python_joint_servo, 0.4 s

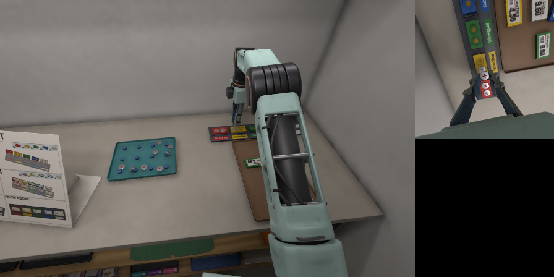R joints -11 58 -8 51 8 72 77, 687 89 79, 0 1 -100, -96 -29 0, 23. Torso joints 349. Base. Camera 1 143 638, 71 7 -70, 10 -99 0
arm.servo_j([-0.194, 1.004, -0.143, 0.898, 0.133, 1.249, 1.349])
arm.gripper.move(0.023)
torso.move(0.349)
base.move(0.000, 0.000, 0.000)

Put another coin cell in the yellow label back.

arm.servo_j([-0.148, 1.067, -0.156, 0.849, 0.149, 1.228, 1.373])
arm.gripper.move(0.017)
